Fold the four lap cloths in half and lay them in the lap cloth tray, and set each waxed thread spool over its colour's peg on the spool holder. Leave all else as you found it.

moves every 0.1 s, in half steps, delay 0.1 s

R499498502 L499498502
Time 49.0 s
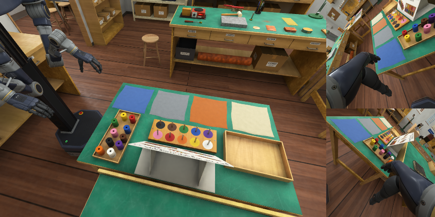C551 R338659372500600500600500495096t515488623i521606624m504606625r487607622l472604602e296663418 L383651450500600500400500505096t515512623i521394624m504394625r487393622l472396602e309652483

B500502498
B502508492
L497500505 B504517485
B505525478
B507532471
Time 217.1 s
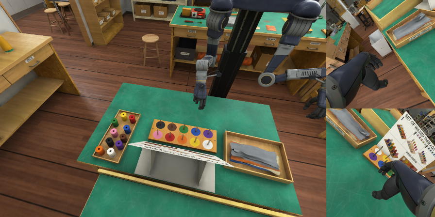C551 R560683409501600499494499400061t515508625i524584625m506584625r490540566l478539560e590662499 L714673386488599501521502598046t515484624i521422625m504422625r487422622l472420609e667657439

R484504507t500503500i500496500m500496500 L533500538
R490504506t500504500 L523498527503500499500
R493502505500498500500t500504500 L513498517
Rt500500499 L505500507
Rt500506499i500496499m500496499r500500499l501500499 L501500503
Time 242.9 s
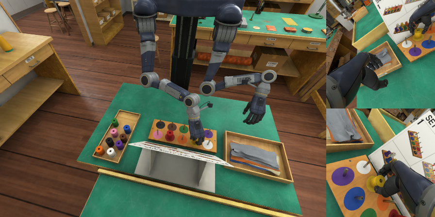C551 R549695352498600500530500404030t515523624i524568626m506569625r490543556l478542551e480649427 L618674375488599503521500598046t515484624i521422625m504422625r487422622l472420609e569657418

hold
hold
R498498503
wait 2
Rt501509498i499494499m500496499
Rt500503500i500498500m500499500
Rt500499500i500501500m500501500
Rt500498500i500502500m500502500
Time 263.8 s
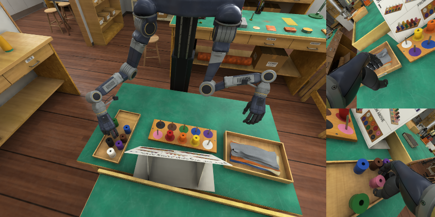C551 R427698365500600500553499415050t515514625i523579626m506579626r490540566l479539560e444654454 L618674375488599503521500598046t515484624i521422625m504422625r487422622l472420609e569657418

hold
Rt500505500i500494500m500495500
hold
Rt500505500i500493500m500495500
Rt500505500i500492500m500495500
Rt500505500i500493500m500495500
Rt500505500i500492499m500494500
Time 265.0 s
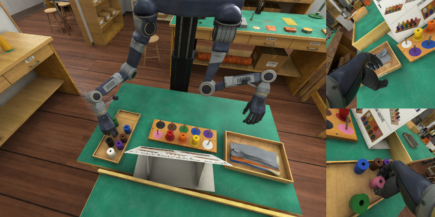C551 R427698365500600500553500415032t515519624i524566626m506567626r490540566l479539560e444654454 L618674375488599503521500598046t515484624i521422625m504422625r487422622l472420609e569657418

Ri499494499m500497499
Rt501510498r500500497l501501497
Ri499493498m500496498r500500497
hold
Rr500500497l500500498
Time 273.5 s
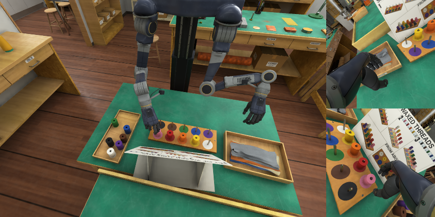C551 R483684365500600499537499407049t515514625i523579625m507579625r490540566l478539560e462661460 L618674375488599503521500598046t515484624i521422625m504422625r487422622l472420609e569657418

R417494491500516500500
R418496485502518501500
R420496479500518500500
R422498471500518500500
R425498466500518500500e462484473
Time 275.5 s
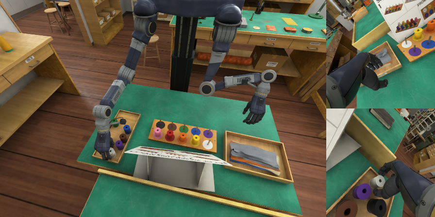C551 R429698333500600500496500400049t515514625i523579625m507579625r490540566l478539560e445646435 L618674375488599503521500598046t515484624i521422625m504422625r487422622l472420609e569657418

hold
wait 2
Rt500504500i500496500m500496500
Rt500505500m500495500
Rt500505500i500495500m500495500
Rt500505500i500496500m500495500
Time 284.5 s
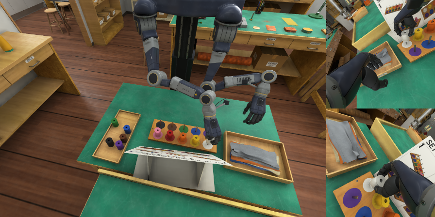C551 R567686348500600500530500405031t515523624i523569625m506569625r489543556l478542551e492638416 L618674375488599503521500598046t515484624i521422625m504422625r487422622l472420609e569657418

R499526502
R498524503
R498520503
R499516502
R499512502
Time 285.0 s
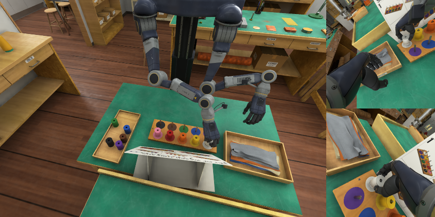C551 R567693348500600500530500405031t515523625i523569625m506569625r489543556l478542551e493639418 L618674375488599503521500598046t515484624i521422625m504422625r487422622l472420609e569657418

R499506502
hold
R498500503
hold
hold
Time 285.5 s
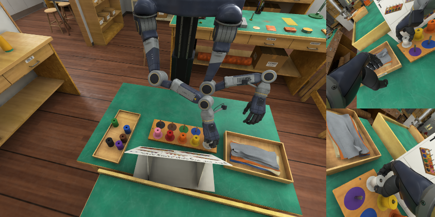C551 R567695348500600500530500405031t515523625i523569625m506569625r489543556l478542551e493640418 L618674375488599503521500598046t515484624i521422625m504422625r487422622l472420609e569657418

hold
Rt500506499i500498500m500496499
Rt501500500i500499500m500499500
Rt500499500i500502500m500502500
Rt500497500i500503500m500503500
Rt500497500i500504500m500504500
Rt500492500i500508500m500507500r500499502l500499501
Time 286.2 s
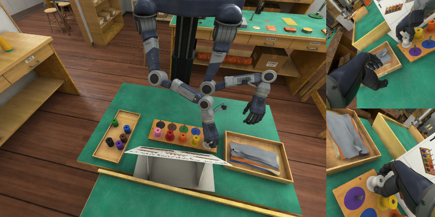C551 R567695348500600500530500405036t515521625i523571625m506572625r489543556l478542551e493640418 L618674375488599503521500598046t515484624i521422625m504422625r487422622l472420609e569657418

Rm500507500r501497503l501498505
Rt500496500r500498506l500499503
Rr500499504l501498505
Rr500500503l500500503
Rr500500502
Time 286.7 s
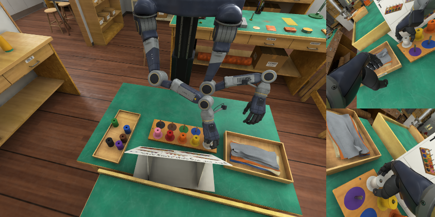C551 R567695348500600500530500405050t515514625i523579625m506579625r490540561l478540556e493640418 L618674375488599503521500598046t515484624i521422625m504422625r487422622l472420609e569657418

Rr500500502l500500502
Rr500500502
Rr500500502
Rr500500502l501500501
R499490502r500500502
R499478502
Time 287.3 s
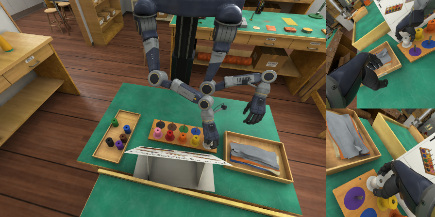C551 R567694348500600500530500405050t515514625i523579625m506579625r490540565l479540559e493639418 L618674375488599503521500598046t515484624i521422625m504422625r487422622l472420609e569657418

R493464505l500499501e488494489
R483454509
R462456513500502500500
R439470522500506500500
R424482527502508501500
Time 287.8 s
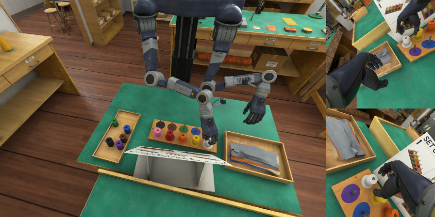C551 R562685350500600499528499404050t515514625i523579625m506579625r490540566l478539560e488640417 L618674375488599503521500598046t515484624i521422625m504422625r487422622l472420609e569657418

R417492528502506501500
R415498527500506500500
R412498528500508500500
R412498525502508501500
R413500523501508503500e459526550
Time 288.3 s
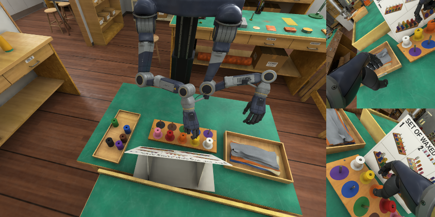C551 R536683358501600500521500402050t515514625i523579625m506579625r490540566l478539560e471653432 L618674375488599503521500598046t515484624i521422625m504422625r487422622l472420609e569657418

R414500521499508502500e464524553
R413500519500508500500
R412500516502508501500
R411498513502508501500
R412498512500508500500
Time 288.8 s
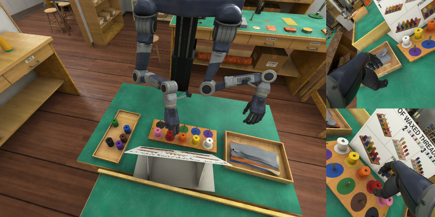C551 R511683363500600500513500401050t515514625i523579625m506579625r490540566l478539560e464659448 L618674375488599503521500598046t515484624i521422625m504422625r487422622l472420609e569657418

R413498510500508500500
R414500508502508501500
R414500505502508501500
R413500503499508502500
R412500500499508502500
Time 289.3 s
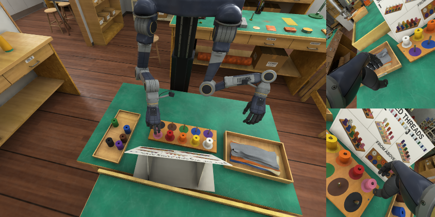C551 R487683364500600500505500400050t515514625i523579625m506579625r490540566l478539560e465661460 L618674375488599503521500598046t515484624i521422625m504422625r487422622l472420609e569657418

R412502495500508500500
R413504494500508500500
R413502491500508500500e479496497
R414502489500508500500
R413504486500508500500
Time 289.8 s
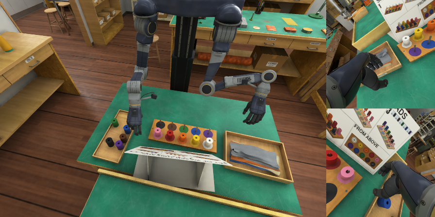C551 R465684362500600500498500400050t515514625i523579625m506579625r490540566l478539560e463661461 L618674375488599503521500598046t515484624i521422625m504422625r487422622l472420609e569657418

R414504485500508500500
R413504482499508502500
R415506479499508502500
R416510477500508500500
R419512476500508500500
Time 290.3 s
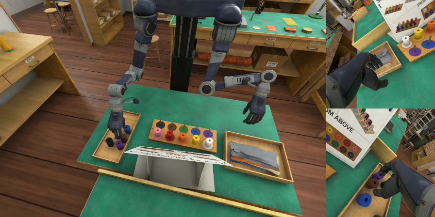C551 R439686356500600500490500400050t515514625i523579625m506579625r490540566l478539560e453658455 L618674375488599503521500598046t515484624i521422625m504422625r487422622l472420609e569657418

R425520475500506500500
R430532473499504502500
R449536480
R479532492
R497526501
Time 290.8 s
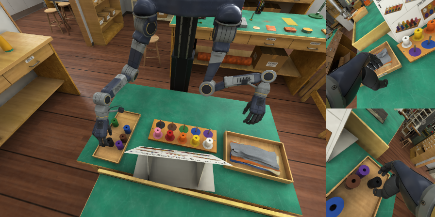C551 R423694350500600500487500401050t515514625i523579625m506579625r490540566l478539560e447654449 L618674375488599503521500598046t515484624i521422625m504422625r487422622l472420609e569657418

R502522504
R502514504
R502508501
R500504500
hold
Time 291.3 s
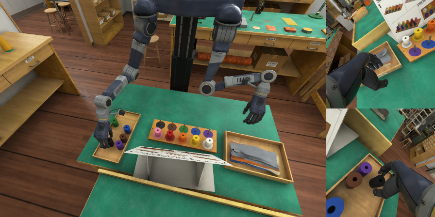C551 R423698350500600500487500401050t515514625i523579625m506579625r490540566l478539560e448654450 L618674375488599503521500598046t515484624i521422625m504422625r487422622l472420609e569657418

R501498503
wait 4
R502498501
hold
hold
hold
Rt500505499i500495500m500495500
hold
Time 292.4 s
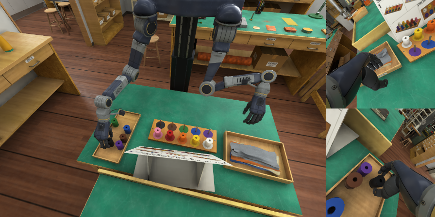C551 R423698350500600500487500401049t515514625i523579625m506579625r490540566l478539560e448654450 L618674375488599503521500598046t515484624i521422625m504422625r487422622l472420609e569657418

Rt500505500m500495500
Rt500504500i500496500m500495500
Ri500496500m500495500
Rt499504500i500496500m500495500
Rt499504500i500496500m500495500
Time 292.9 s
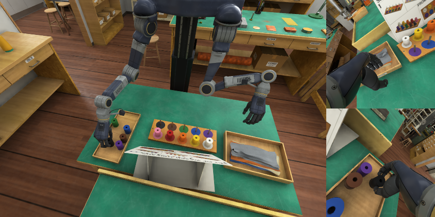C551 R423698350500600500487500401036t516521624i523572625m506571625r490540566l478539560e448654450 L618674375488599503521500598046t515484624i521422625m504422625r487422622l472420609e569657418

Rt500499500i500496500m500499500
Rt500501500i500501500
Rt501506499i500499500m500497499r500500499l501500499
Rt501512498i500498499m500495498r500500497l501500497
Rt501513498i499495499m500494498
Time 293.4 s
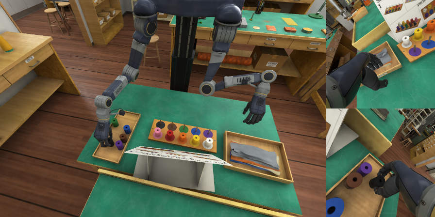C551 R423698350500600500487500401033t515522624i524570625m506569626r490540566l479539559e448654450 L618674375488599503521500598046t515484624i521422625m504422625r487422622l472420609e569657418

Rt500511498r500500497l501500497
Rt500511498i499494499m500493498r500500497l501501497
hold
Rr500500497l500500498
Rr500501497l500500498
R501492503
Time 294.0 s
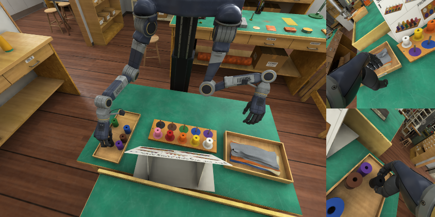C551 R423698350500600500487500401031t515523624i523569625m506569625r490540561l479540555e448654450 L618674375488599503521500598046t515484624i521422625m504422625r487422622l472420609e569657418

R501478503
R501460503r500501498l500501498e488494497
R502444501e482490494
R509436505500498500500
R522432513500494500500r499501499l500501499
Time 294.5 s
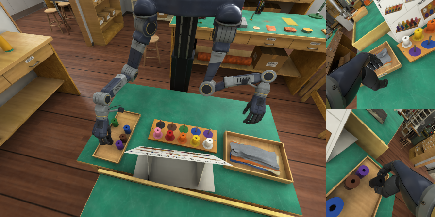C551 R424689350500600500487500401031t515523624i523569625m506569625r490541557l479540552e446653449 L618673375488599503521500598046t515484624i521422625m504422625r487422622l472420609e569657418

R541440521500490500500
R562458529501486498500
R575474534501482498500i500495499m500494498r500502499
R580484537500480500500
R582492538500480500500
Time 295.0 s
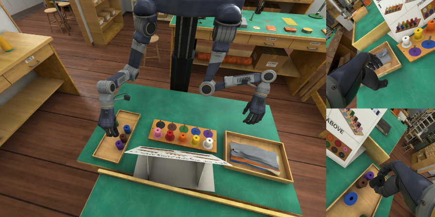C551 R439676357500600500500500400031t515523624i524569625m506569625r490543556l478541551e450657454 L618674375488599503521500598046t515484624i521422625m504422625r487422622l472420609e569657418

R582496538501480498500
R580498537501480498500
R580500537500480500500
R577500538500480500500
R579500539501480498500
